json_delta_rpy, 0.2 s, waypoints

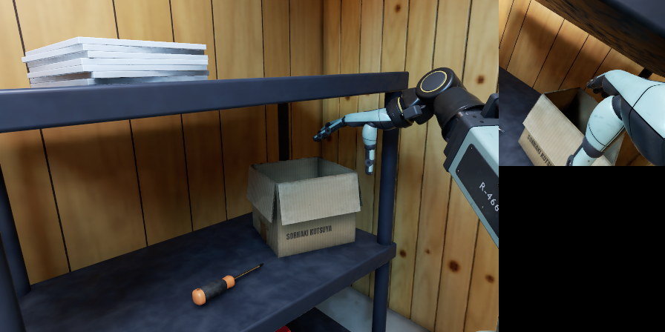R 268 -428 268, 39 -15 -91, 74 -54 40, 96, tips 11 -20 120, 23 124 115, 4 128 120, -14 125 114. Camera 361 330 446, 16 -95 -25, -99 -15 -5

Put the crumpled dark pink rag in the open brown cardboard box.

{"done": true}
